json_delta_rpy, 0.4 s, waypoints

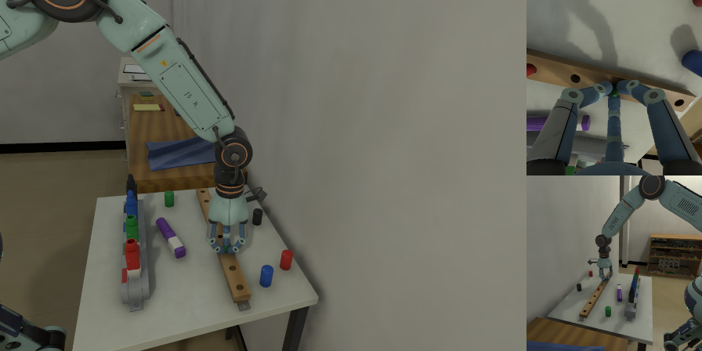R 540 -80 36, 1 -1 -100, -24 -97 1, 9, tips 0 -12 147, 11 6 148, -11 6 148. Base. Camera 375 -611 519, 36 81 -46, 93 -35 11

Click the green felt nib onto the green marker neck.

{"arm": {"position": {"x": -0.1, "y": 0.1, "z": -0.8}, "grip": 0.00, "thumb": {"thumb_x": 0.0, "thumb_y": 13.0, "thumb_z": -7.7}, "index": {"index_x": -17.4, "index_y": -10.4, "index_z": -11.7}, "middle": {"middle_x": 16.5, "middle_y": -9.3, "middle_z": -11.8}}, "base": {"forward": 0.0, "left": -0.1, "turn_left": 0.0}}
